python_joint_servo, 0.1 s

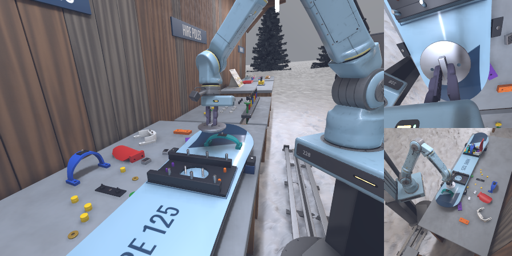R joints -1 32 -34 115 28 51 56, 490 -164 147, 11 13 -99, 77 -64 0, 11. Torso joints 568. Base. Camera 715 425 325, -25 -92 -30, -96 28 -7
arm.servo_j([-0.018, 0.555, -0.600, 2.005, 0.480, 0.888, 0.980])
arm.gripper.move(0.011)
torso.move(0.568)
base.move(0.000, 0.000, 0.000)

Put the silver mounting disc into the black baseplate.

arm.servo_j([-0.120, 0.581, -0.600, 1.945, 0.477, 0.908, 1.095])
arm.gripper.move(0.006)
